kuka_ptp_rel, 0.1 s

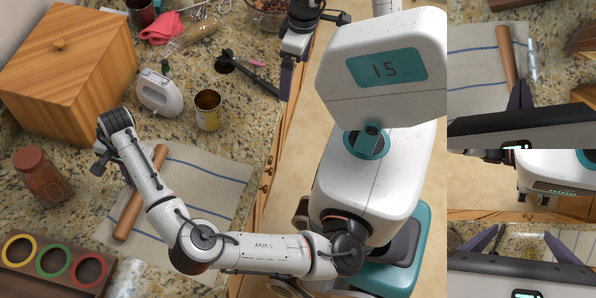R joints 155 31 -102 100 -32 104 -110, 280 -120 1117, 0 0 -100, 0 100 0, 128. L joints 119 30 -107 67 110 -94 -51, 571 232 961, 9 1 -100, 99 8 9, 2. Torso joints 215. Base. Camera 107 597 1946, 25 -47 -85, -91 -42 -4

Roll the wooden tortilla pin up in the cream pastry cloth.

R: PTP_REL {A1 -0.01, A2 -0.06, A3 0.00, A4 -0.09, A5 0.00, A6 0.04, A7 -0.02}
L: PTP_REL {A1 1.68, A2 2.20, A3 0.24, A4 5.14, A5 -0.46, A6 0.69, A7 2.76}
L: GRIP(1.6)
